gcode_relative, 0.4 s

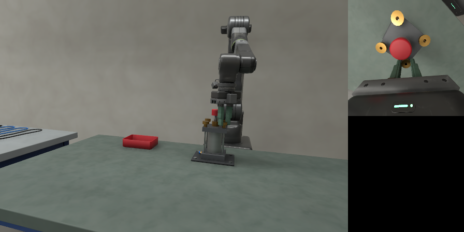R 455 -8 165, 0 0 -100, -66 75 0, 24. Base. Camera 1301 32 300, -95 -28 -14, -28 96 3

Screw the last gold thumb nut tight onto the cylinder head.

G91 G1 X-0.3 Y0.3 Z0.4 A0.0 B0.0 C21.5 S39.0
